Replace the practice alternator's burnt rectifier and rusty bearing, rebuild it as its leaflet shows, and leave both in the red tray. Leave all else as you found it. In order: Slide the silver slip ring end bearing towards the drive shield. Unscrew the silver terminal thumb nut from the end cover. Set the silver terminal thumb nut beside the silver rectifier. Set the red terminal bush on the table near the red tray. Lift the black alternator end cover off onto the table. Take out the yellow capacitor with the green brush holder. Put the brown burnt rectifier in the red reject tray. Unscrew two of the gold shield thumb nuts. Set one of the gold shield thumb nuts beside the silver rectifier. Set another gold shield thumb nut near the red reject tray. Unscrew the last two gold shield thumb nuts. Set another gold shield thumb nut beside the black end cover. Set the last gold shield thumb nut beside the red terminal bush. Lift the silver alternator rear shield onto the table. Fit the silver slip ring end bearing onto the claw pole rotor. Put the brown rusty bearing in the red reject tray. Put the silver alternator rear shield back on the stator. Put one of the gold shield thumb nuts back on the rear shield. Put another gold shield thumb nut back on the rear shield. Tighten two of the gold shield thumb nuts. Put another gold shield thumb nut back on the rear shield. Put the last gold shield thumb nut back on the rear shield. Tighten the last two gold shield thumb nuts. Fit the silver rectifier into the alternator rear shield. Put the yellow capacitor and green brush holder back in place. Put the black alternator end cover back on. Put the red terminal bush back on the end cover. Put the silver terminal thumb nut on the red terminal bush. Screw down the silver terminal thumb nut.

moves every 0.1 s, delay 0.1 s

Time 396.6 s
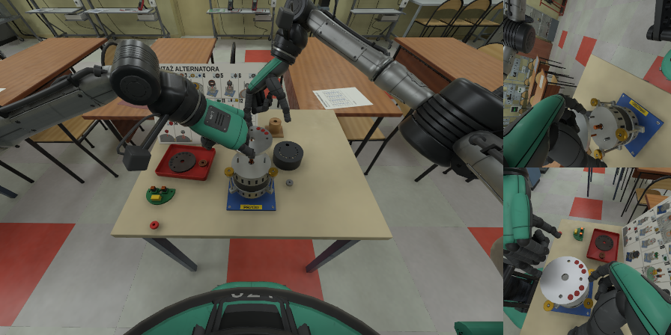C551 R509574344521584450409535520059t514496624i515596625m506544574r490540566l479539559e571542301 L487574321496589545402487517059t515504625i515403625m507457574r490459566l478460559e390547277 E500548

R500503496498498502500 L498500505501498502500
R501505497497499504500 L498501506500499503500
R501506497 L499502506i494508500
R500505497 L499503505501498501500e500497501
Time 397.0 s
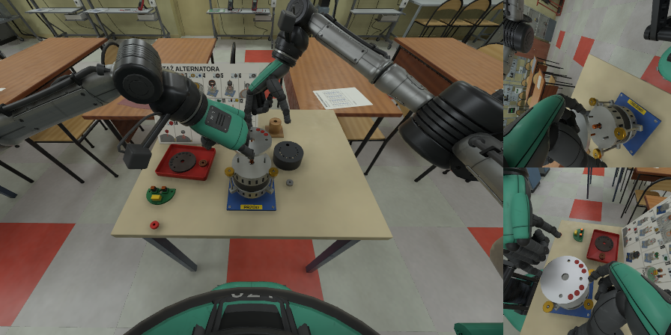C551 R509575344518584449408533521059t514496624i516597625m506544574r490540566l479539559e572543300 L487575321495590544403485518059t515504625i515403625m507457574r490459566l478460559e391547278 E500548

R499505496 L499504504
R499504495i505492502 L499503504
L499501504
Li494506501
